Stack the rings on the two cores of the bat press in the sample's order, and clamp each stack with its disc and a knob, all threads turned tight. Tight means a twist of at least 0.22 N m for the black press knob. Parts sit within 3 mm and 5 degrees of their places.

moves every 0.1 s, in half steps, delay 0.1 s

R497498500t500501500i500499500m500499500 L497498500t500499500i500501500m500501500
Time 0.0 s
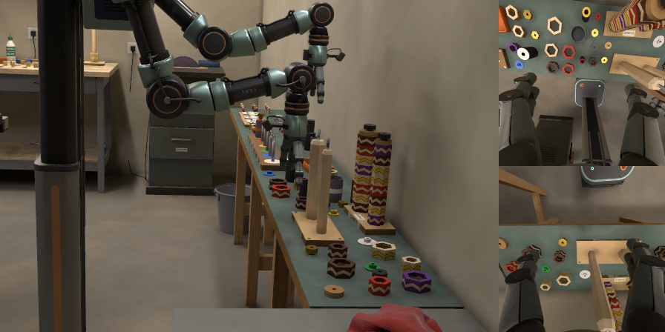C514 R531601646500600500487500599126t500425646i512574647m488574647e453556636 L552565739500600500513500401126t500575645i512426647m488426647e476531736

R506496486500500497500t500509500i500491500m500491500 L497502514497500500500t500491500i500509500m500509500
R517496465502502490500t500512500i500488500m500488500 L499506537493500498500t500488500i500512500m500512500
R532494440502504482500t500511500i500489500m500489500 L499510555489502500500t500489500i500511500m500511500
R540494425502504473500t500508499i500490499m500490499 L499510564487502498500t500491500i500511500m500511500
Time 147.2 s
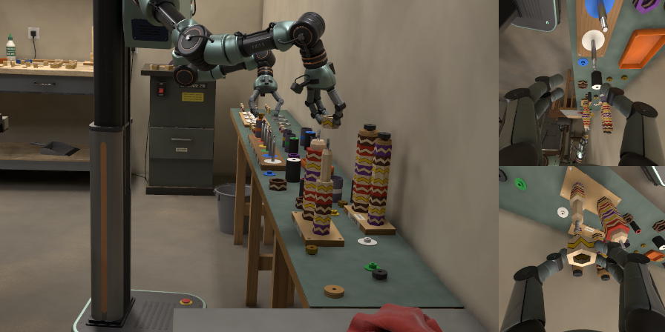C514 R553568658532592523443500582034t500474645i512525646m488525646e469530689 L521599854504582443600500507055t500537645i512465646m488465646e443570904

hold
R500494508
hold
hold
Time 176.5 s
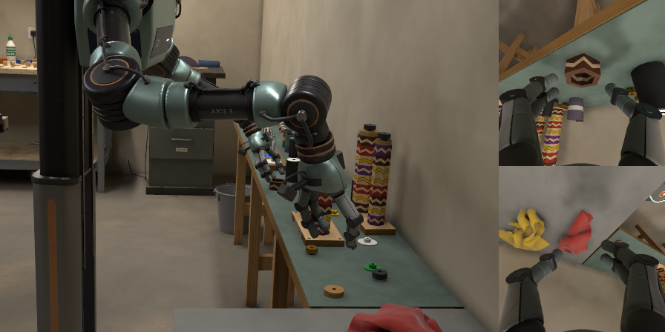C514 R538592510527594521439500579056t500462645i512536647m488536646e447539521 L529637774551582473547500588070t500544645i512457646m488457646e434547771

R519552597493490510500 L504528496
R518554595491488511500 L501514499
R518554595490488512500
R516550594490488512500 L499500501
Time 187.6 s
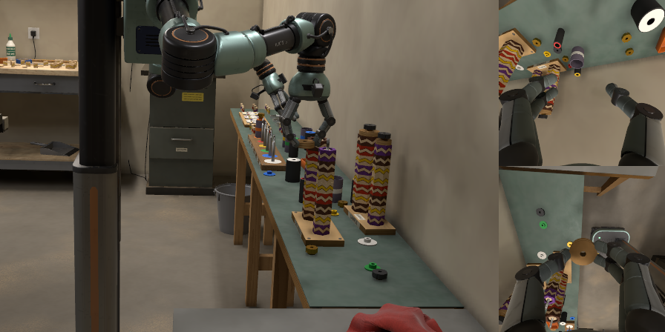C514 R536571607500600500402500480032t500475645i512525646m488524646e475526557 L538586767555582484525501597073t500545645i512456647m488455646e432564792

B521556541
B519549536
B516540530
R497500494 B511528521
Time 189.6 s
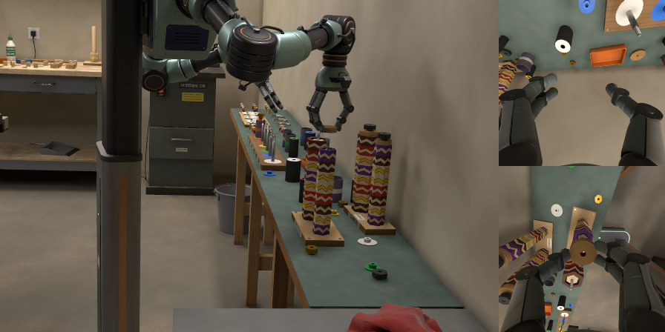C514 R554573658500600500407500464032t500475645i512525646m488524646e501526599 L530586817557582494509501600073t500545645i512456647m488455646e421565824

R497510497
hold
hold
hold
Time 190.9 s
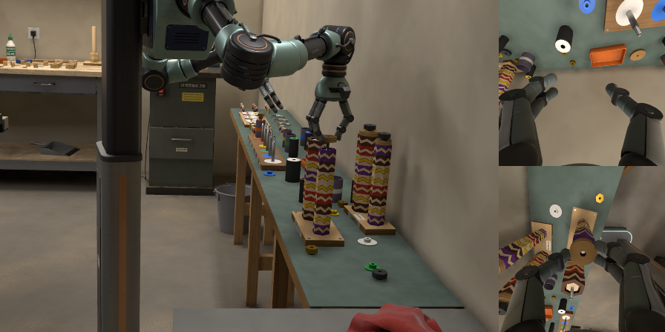C514 R554579657500600500406500466032t500475645i512525646m488524646e499530600 L530586817557582494509501600073t500545645i512456647m488455646e421565824

hold
R497506500
R497516500
R497520500
R499518499
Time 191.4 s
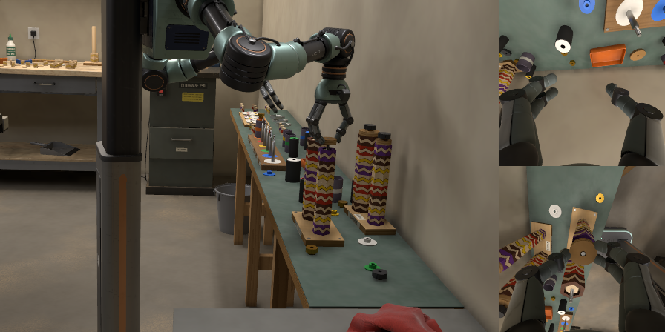C514 R554581657500600500406500466032t500475645i512525646m488524646e498532601 L530586817557582494509501600073t500545645i512456647m488455646e421565824

R497512500
R497508500
hold
hold
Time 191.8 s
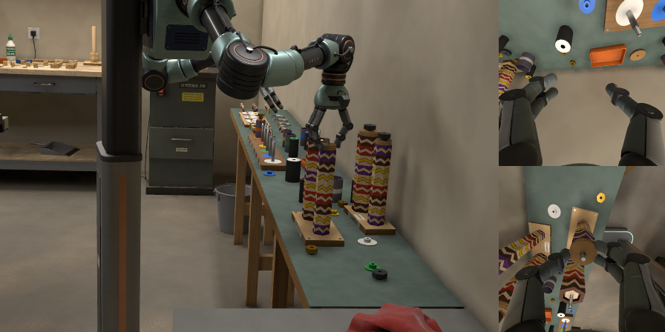C514 R554584657500600500406500466032t500475645i512525646m488524646e497536603 L530586817557582494509501600073t500545645i512456647m488455646e421565824

R497502500t500509497i500492498m500494499
R497504500t500503499i500497499m500498499
R499502499t500499500i500501500m500501500
R499496499t500498500i500502500m500502500
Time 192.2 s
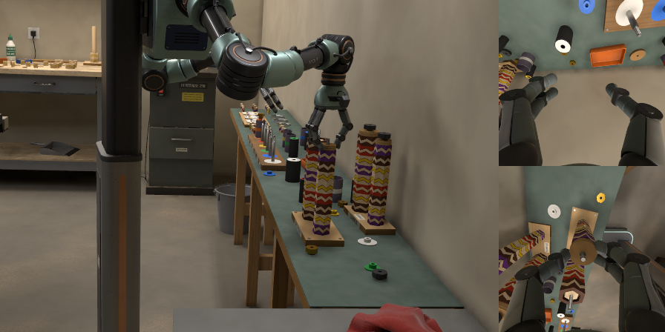C514 R554584657500600500406500466032t500475645i512525646m488524646e497536603 L530586817557582494509501600073t500545645i512456647m488455646e421565824

R497476500t500497500i500504500m500504500
R497456500t500496500i500504500m500505500
R502448496500504500500t500493500i500506500m500506500
R509456489500510503500i500504500
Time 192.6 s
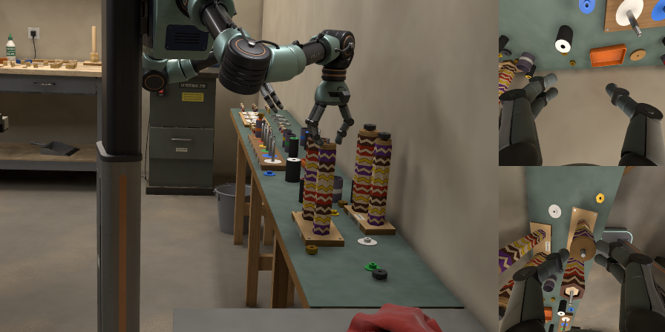C514 R554580657500600500406500466039t500472645i512529646m488528646e499531601 L530586817557582494509501600073t500545645i512456647m488455646e421565824

R525476471500518503500t500496500
R543498452500524503500
R554524431500530506500
R557542423500534506500
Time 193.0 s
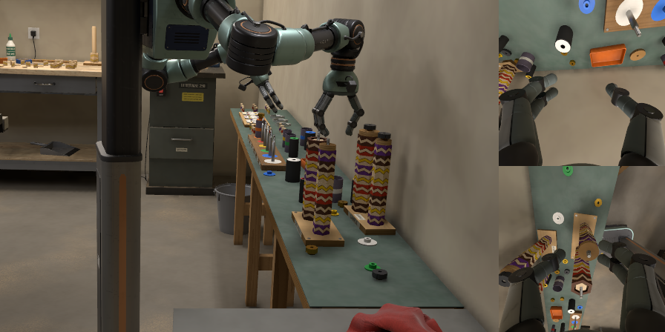C514 R559575652498600500403498477048t500467645i512532646m488532646e501523598 L530586817557582494509501600073t500545645i512456647m488455646e421565824

R551558420500536503500
R541564424497534500500
R531572422497534500500
R524576426497534500500
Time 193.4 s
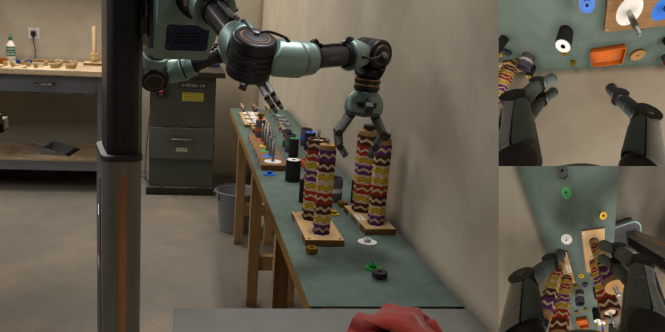C514 R570586635495600501400495501048t500466645i512532646m488532646e501528600 L530586817557582494509501600073t500545645i512456647m488455646e421565824

R520580424497534500500
R517580427496534498500
R516580426497534497500
R513578425496534496500
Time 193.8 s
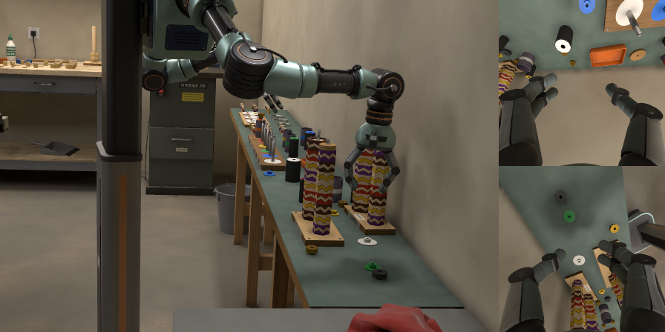C514 R575603620495600501403495526048t500466645i512532646m488532646e500536604 L530586817557582494509501600073t500545645i512456647m488455646e421565824

R514578427496532496500
R517578430497530494500
R518586434497530494500
R516588444497528494500
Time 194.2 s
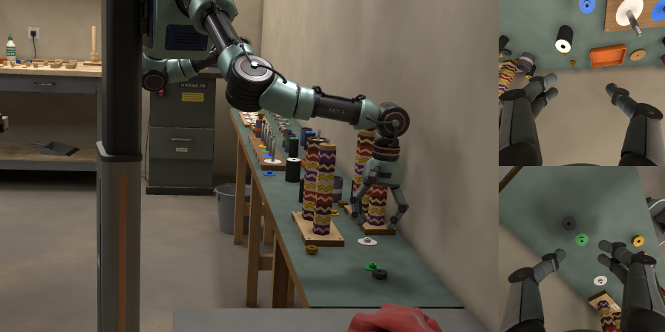C514 R577617606496600500411497545048t500466645i512532646m488532646e502544610 L530586817557582494509501600073t500545645i512456647m488455646e421565824

R511588465499520496500
R506578483499512496500
R502560496
R500542500
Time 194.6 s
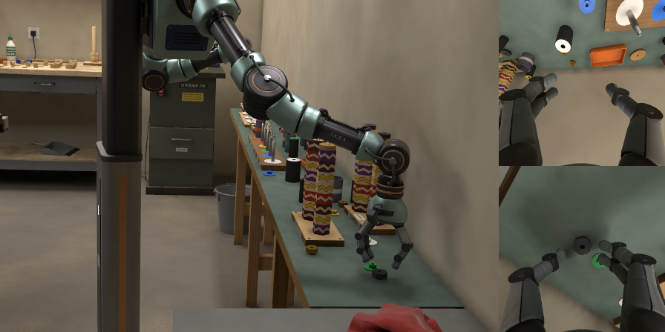C514 R580638596499600501420499560048t500466645i512532646m488532646e511549621 L530586817557582494509501600073t500545645i512456647m488455646e421565824

R499520501
hold
hold
hold
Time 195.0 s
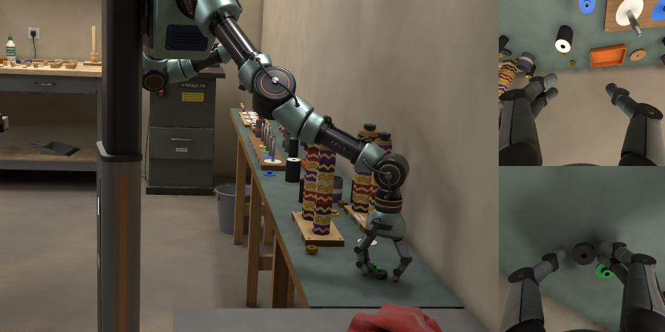C514 R580644596500600500420500561048t500466645i512532646m488532646e515550625 L530586817557582494509501600073t500545645i512456647m488455646e421565824

hold
hold
R500496503
hold
R499496501
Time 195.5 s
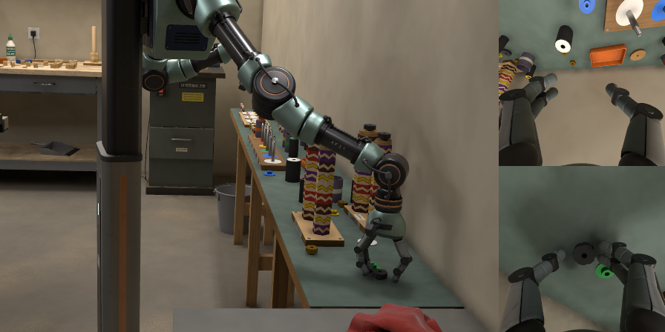C514 R581644596500600500420500561048t500466645i512532646m488532646e515550625 L530586817557582494509501600073t500545645i512456647m488455646e421565824

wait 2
R496496501500502500500t500508500i500492500m500492500
R494496503t500512500i500488500m500489500
R496496504m500489500
Rt500506499i500496500m500496500
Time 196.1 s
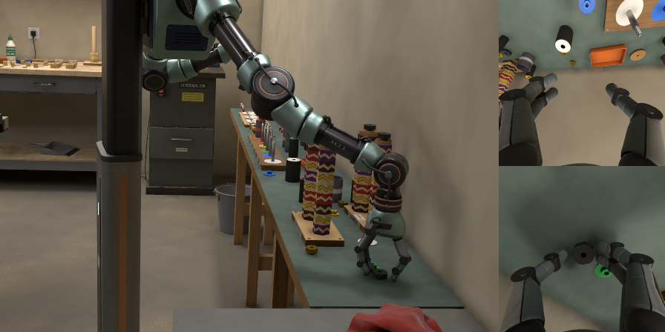C514 R580644596500600500421500561038t500472645i512527646m488527646e514550625 L530586817557582494509501600073t500545645i512456647m488455646e421565824

Rt500502500i500498500m500499500
Rt500505499i500497499m500497499
Rt500512496i500491497m500491497
Rt500519493i500485495m500485495
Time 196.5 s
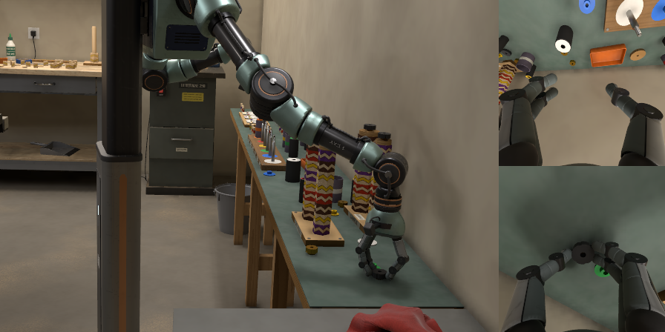C514 R580643596500600500421500561027t500478645i512522646m488522646e514550625 L530586817557582494509501600073t500545645i512456647m488455646e421565824

Rm500486496
R497494500t500515494i500487496
R497478500t500514495i500488497m500488497
R499460501t500513495i500489497m500489497
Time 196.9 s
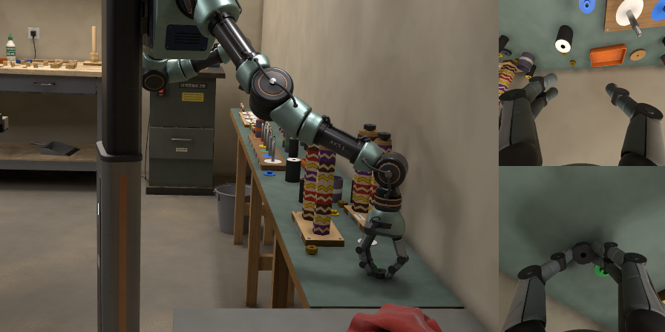C514 R580643596500600500421500561024t500480645i512521646m488521646e514551624 L530586817557582494509501600073t500545645i512456647m488455646e421565824

R499444514500494500500i500490497
R500434533499488501500t500512496m500490497
R504434557499484501500t500511496i500491497
R506436577501480501500m500491497
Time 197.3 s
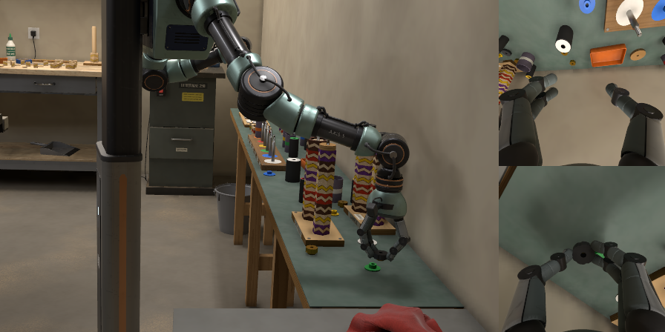C514 R581633599500600499419500558024t500479645i512521646m488521646e507550618 L530586817557582494509501600073t500545645i512456647m488455646e421565824

R507442584501478501500t500510497
R507444587501476501500i500492498
R507448587500476500500m500492498
R508446588501478499500
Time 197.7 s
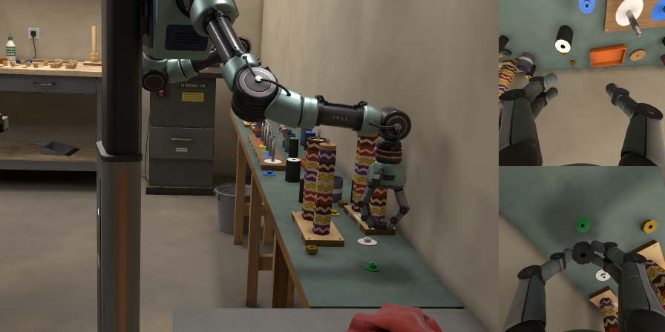C514 R582621616499600499411499545025t500479645i512521646m488521646e504550617 L530586817557582494509501600073t500545645i512456647m488455646e421565824

R507450584501480499500
R504454575501484499500t500509497i500493498
R505462561501488499500
R502472547500492500500m500493498
